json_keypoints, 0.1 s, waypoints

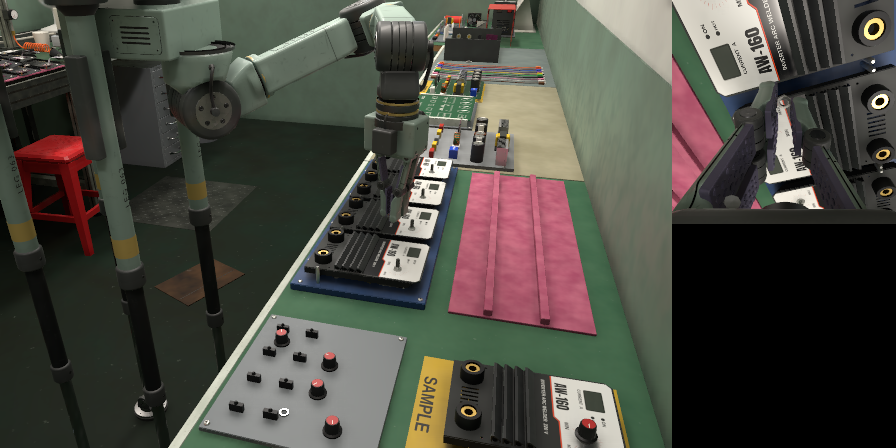R 609 -126 890, 0 -1 -100, -95 31 0, 10. Base. Camera 735 -927 1264, -24 86 -45, 96 26 0
{"arm": {"points": [608.5, -124.7, 1009.9, 622.8, -130.4, 890.0, 594.5, -121.2, 889.9]}, "base": [0.0, 0.0, 0.000]}

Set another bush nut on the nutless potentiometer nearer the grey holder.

{"arm": {"points": [621.0, -48.2, 1010.5, 634.8, -48.5, 890.5, 607.3, -47.3, 890.5]}, "base": [-0.2, 0.0, 0.000]}
